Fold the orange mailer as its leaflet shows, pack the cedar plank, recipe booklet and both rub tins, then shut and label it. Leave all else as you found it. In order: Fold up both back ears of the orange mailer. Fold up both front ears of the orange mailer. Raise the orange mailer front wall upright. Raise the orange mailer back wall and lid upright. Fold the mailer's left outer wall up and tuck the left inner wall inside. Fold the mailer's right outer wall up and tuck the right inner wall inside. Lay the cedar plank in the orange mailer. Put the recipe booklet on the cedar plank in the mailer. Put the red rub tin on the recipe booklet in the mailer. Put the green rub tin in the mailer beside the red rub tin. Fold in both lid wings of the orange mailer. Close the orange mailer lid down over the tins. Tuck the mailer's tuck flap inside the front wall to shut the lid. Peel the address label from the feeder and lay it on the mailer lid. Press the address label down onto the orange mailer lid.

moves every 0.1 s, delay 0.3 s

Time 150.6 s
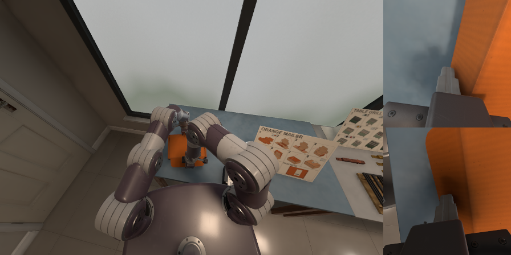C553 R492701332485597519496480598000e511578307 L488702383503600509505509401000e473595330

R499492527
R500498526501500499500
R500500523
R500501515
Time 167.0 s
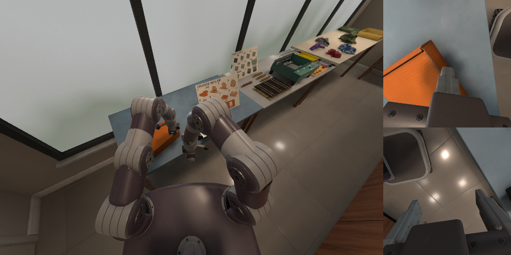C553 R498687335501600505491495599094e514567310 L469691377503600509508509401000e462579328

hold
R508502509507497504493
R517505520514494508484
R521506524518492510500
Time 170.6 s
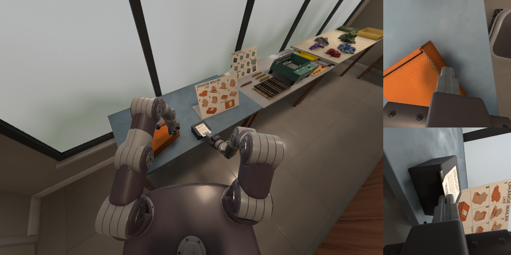C553 R527696385451532581483405527001e554612320 L468691377503600509508509401000e461579328

R500487498
R501474496
R502460495
R503454494
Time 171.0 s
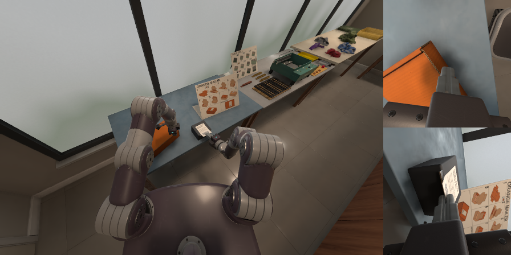C553 R527695384451533581483406528000e554609319 L468691376503600509508509401000e461579327

R501459496
R500473498
R499486500
hold
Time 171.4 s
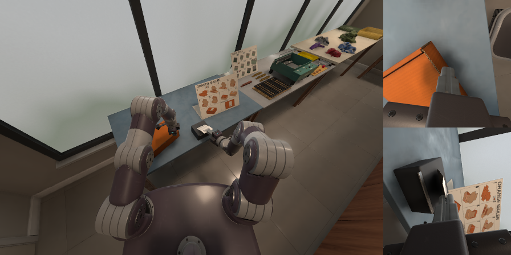C553 R528680383451534580482406529000e553593315 L468691376503600509508509401000e461579328

hold
R497499499 L500497499
R485499499500498500500 L500486499
R470500499500497500500 L497474499500499500500
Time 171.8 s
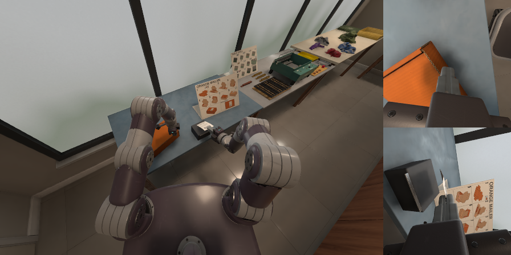C553 R528675382451534580482406529000e553590313 L468691376503600509508509401000e461579327

R457500498500496500500 L488467502500494500500
R449500498500495500500 L477468507500488499500
R445500498501494499500 L465479512500482499500
R445501498501494499500 L457492515500477499500
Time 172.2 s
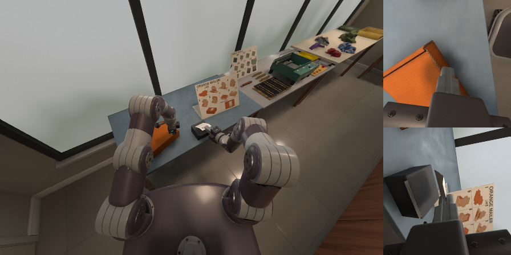C553 R519675382449534579482406529000e547591314 L467684376503600509510509401000e459573324

R445501498500494500500 L454500517500475499500
R446501498500494500500 L454501518500475499500
R447500498500494500500 L454501516500475500500
R447500498500494500500 L455500516501475500500
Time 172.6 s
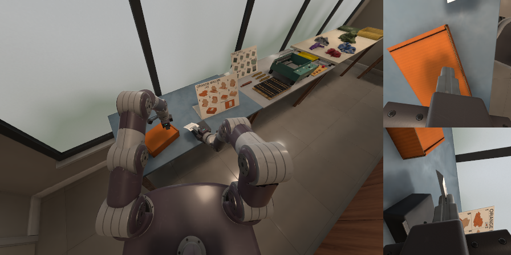C553 R497676382443534575479406527000e534592315 L453677382502600510537508407000e451573325

R447501497500494500500 L462500513501479500500
R446500498500494500500 L471500510501484500500
R447500498500494500500 L485500505
R449501498500494500500 L496499501500497500500
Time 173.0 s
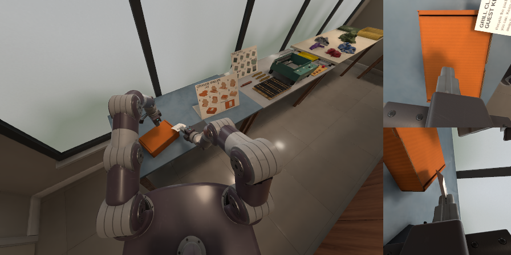C553 R475676381437534570477406525000e522595314 L434678389500599510567508426000e441579327

R457501498500495500500
R467500498500496500500 L501499499
R483499498
hold
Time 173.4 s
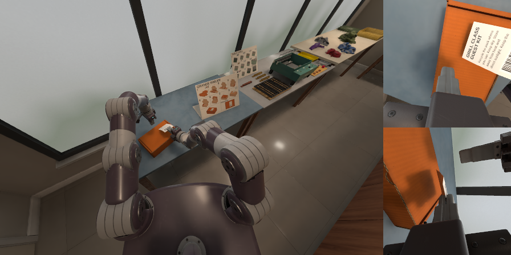C553 R453677380431534564475406523000e512599313 L429678391499599510575507434000e439581328

hold
hold
R501499500
hold
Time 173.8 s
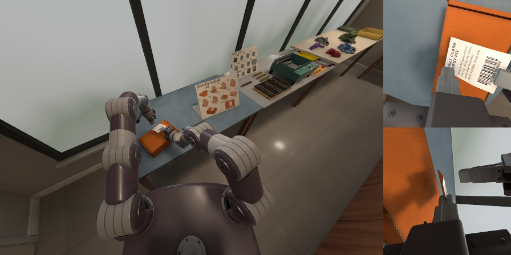C553 R447677380430534563474406523000e510600313 L429678391499599510575508434000e439581328

hold
L502498499
hold
hold
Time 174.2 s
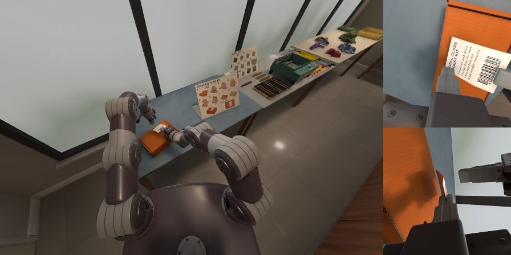C553 R446677380430534562474406523000e510600313 L429678391499599510575508434000e439581328

hold
R499507500
R498515500501500501500 L501501499
R500518499 L504511500
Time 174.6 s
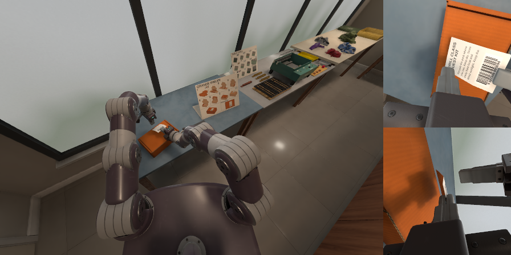C553 R446677380430534562474406523000e510600313 L429678391499599510575508434000e439581328

R503517497502500502500 L507522501
R505518496502500503500 L508528501
R505518495502500503500 L509529501
R505516495502500502500 L507527501
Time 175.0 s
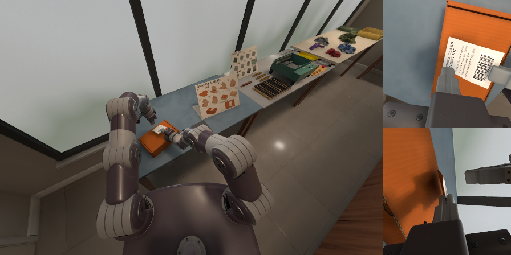C553 R446683380430533563475406522000e509607314 L430681391499599510575508434000e440585329

R504513496502500502500 L505523500
R502507498 L503518500
R501502498501500501514 L502514499
L501508499
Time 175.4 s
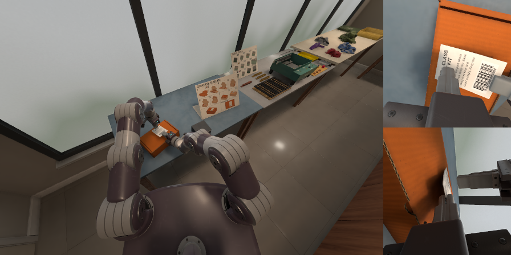C553 R448691379428529564478404519000e509615315 L432693392499600510575507434000e441593332

R501499499
L500501499
R501499499
R505497495
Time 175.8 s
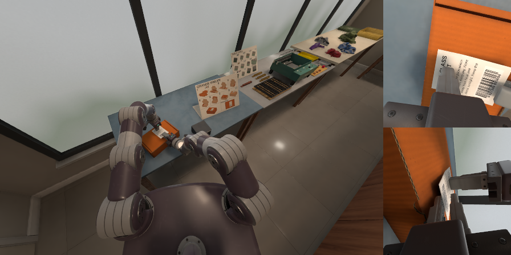C553 R448692379428527564480404518014e509616315 L433698392499599510575508434000e441596333

R511496490
R515495486
R516496485
R511497489
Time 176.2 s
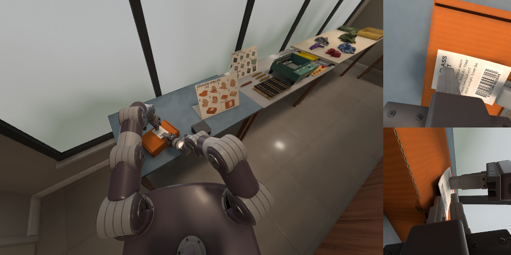C553 R449691378428527564479404518014e510615315 L433698392499599510575508434000e441597333

hold
hold
hold
R509503492496500495495
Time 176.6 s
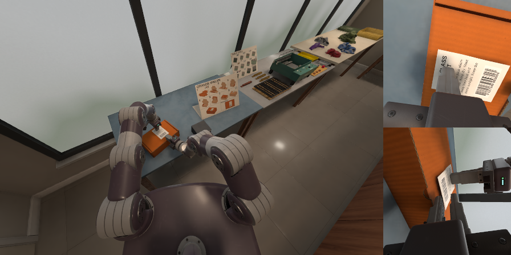C553 R454690373428527564479404518014e512612314 L433698392499599510575508434000e441597333

R517509485492500491486
R515520487493500492500
R506530495495500495500
R498526502
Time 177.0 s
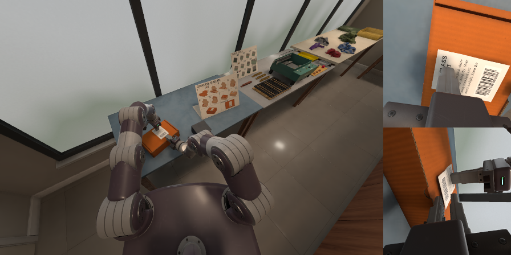C553 R457691371429533563475406521000e513608313 L433698392499599510575508434000e441597333

R494515505
R495505503
hold
hold
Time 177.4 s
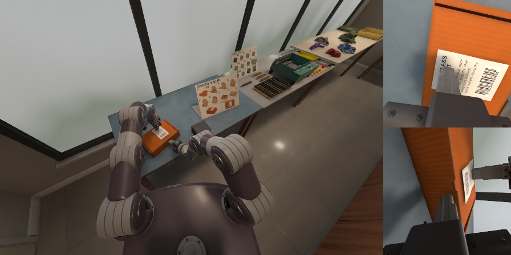C553 R458702370432541561469409527000e512615314 L433698392499599510575508434000e441596333

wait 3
R501500500
hold
R501499500
hold
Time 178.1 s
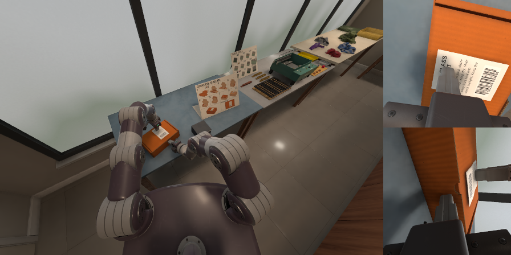C553 R457702371432541561469409527000e512615314 L433698392499599510575508434000e441597333

hold
hold
L505501494499500500500
L513502487497500500500
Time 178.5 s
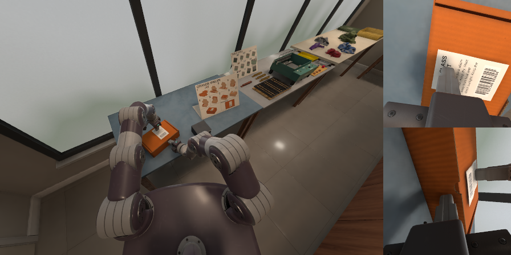C553 R457702371432541561469409527000e512615314 L433698392499599510575508434000e441597333

L520503481495500500500
L523503478494500499500
L524503478494500499500
L524502478494499499500
L523502478494499499500
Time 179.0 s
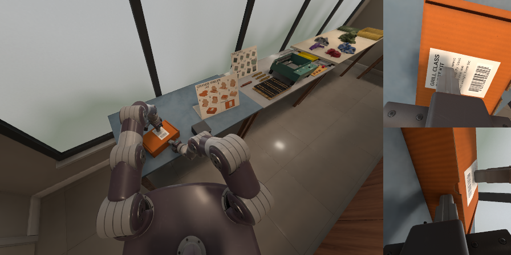C553 R458702371432541561469409527000e512615314 L438698388499600506574505433000e445594333

L521502480494500499500
L516502484495500499500
L509502490
L504502495
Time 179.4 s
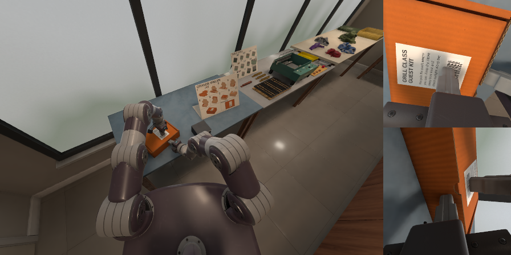C553 R458702371432541561469409527000e512615315 L447699380499600499575499434000e450591332

hold
hold
R508492498498501500516 L498491492499498500510
R517484497496503499533 L493480484499494500527
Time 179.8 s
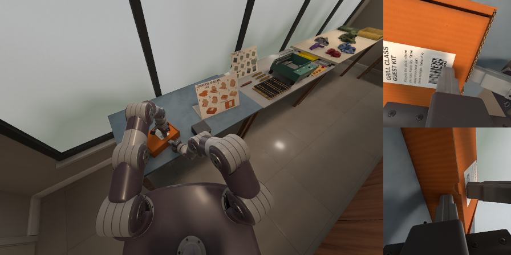C553 R458702371432541561469409527000e512615315 L450699378500600496575498434000e451590332

R524476503491507498500 L485470474499488500500
R527472510488511497517 L479468465499483500520
R528468515487515495500 L475469460499480501500
R527469516487516494510 L475470460499480501513
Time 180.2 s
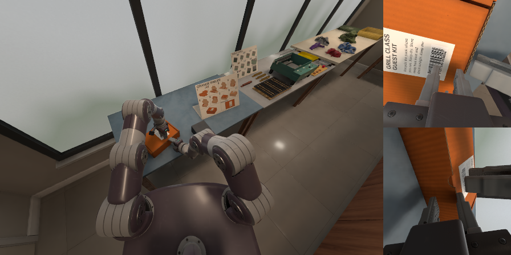C553 R463697370435546561470411534033e514607314 L447693371500600495581497441027e449581328

R524473514487512496500 L478474464499483501500
R520479510488506499500 L483479472499487500500
R513488506 L490488484499492500500
R506495502497501500500 L497494494
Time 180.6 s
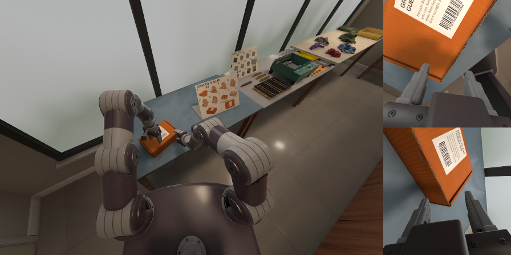C553 R474685377450560562473421555059e519589314 L438681356501600495593497465060e443566320

hold
hold
R500499499 L500499499
hold
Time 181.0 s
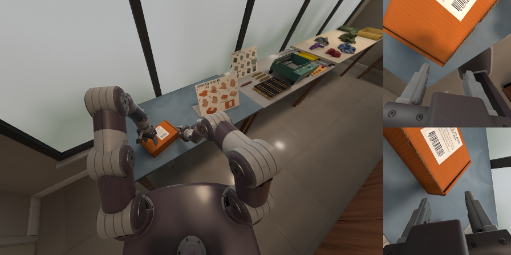C553 R477682379451565559474425561059e521585314 L435678352502600494596497471060e441562317

L500499499
L499499499
hold
hold
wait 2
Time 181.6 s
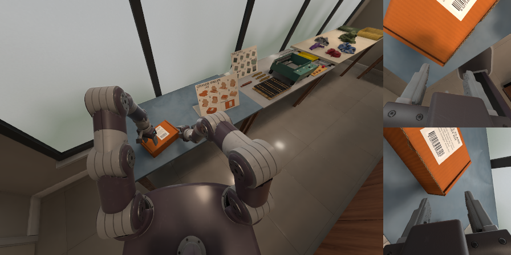C553 R477682379451565559474425561059e521585314 L435678352502600494596497471060e441562317

hold
hold
hold
hold
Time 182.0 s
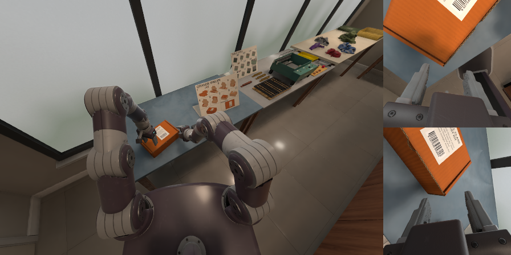C553 R477682379451565559474425561059e521585314 L435678352502600494596497471060e441562317

hold
hold
hold
hold
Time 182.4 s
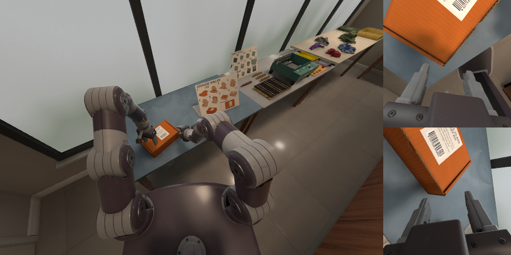C553 R477682379451565559474425561059e521585314 L435678352502600494596497471060e441562317

done
